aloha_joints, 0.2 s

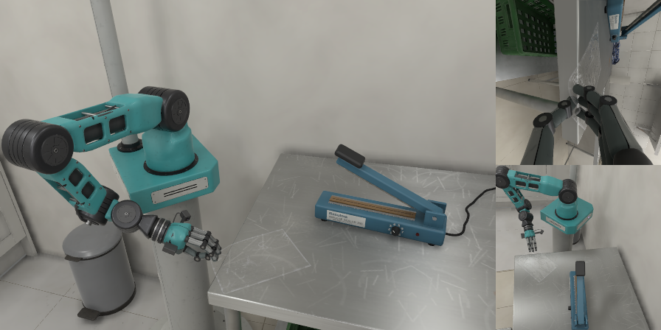R joints 144 75 140 -61 -1 -129, 8 -336 12, 73 -55 -40, 33 -24 91, 0, tips 0 -8 123, 19 0 123, 0 6 125, -19 0 123. Camera -233 -1073 690, 37 79 -49, 89 -45 -5
[2.515, 1.305, 2.440, -1.064, -0.010, -2.245, 0.00, 0.000, -0.008, 0.123, 0.019, 0.000, 0.123, 0.000, 0.006, 0.125, -0.019, 0.000, 0.123]

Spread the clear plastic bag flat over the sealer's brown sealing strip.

[2.515, 1.305, 2.440, -1.064, -0.010, -2.245, 0.00, 0.000, 0.000, 0.120, 0.019, -0.002, 0.122, 0.000, -0.002, 0.122, -0.019, -0.002, 0.122]
